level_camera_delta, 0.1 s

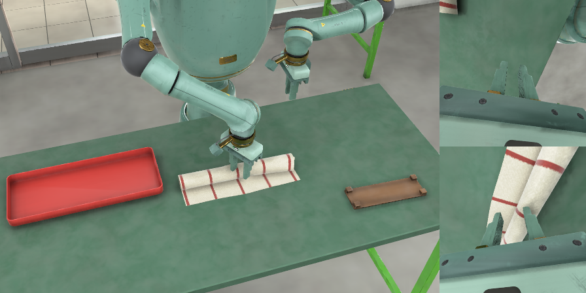R 58 1049 962, 0 100 1, -75 -1 66, 36. L 216 964 1202, -1 100 1, -27 -1 96, 20. Base. Camera 1104, 0 70 71, 100 0 0

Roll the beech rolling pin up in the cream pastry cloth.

R503495490499500499499 L500500500
